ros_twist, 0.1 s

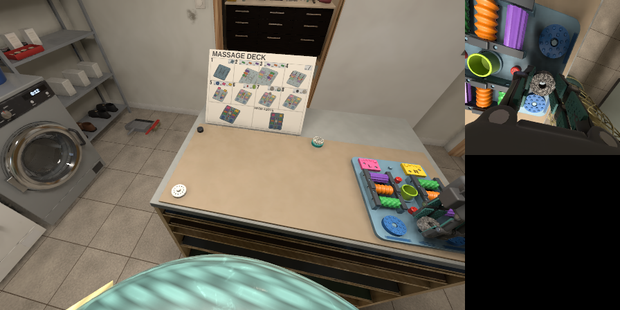R 492 -377 68, 1 0 -100, -99 -17 -1, 39. Camera 125 26 540, 65 23 -73, 34 -94 0

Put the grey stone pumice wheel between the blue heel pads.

twist: {linear: {x: -0.004, y: -0.003, z: -0.021}, angular: {x: 0.00, y: 0.00, z: 0.00}}
gripper: {position: 0.034}
